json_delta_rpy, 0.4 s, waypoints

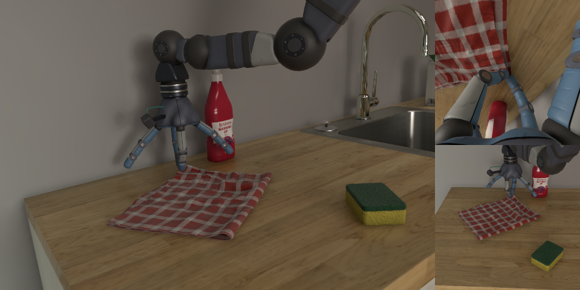R 240 -402 27, 0 0 -100, -35 -94 0, 0, tips 0 -8 147, 115 0 129, 0 8 147, -114 0 129. Base. Camera 619 301 276, -55 -80 -26, -81 58 -7

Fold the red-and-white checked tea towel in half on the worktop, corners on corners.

{"arm": {"position": {"x": -0.7, "y": -9.2, "z": -3.5}, "rotation": {"roll": 0.0, "pitch": 0.0, "yaw": -1.1}, "thumb": {"thumb_x": 0.0, "thumb_y": 1.8, "thumb_z": -0.8}, "index": {"index_x": -0.5, "index_y": 0.0, "index_z": -0.3}, "middle": {"middle_x": -0.1, "middle_y": -2.2, "middle_z": -1.0}, "ring": {"ring_x": -0.1, "ring_y": 0.0, "ring_z": -0.1}}, "base": {"forward": -0.1, "left": 0.1, "turn_left": 0.0}}
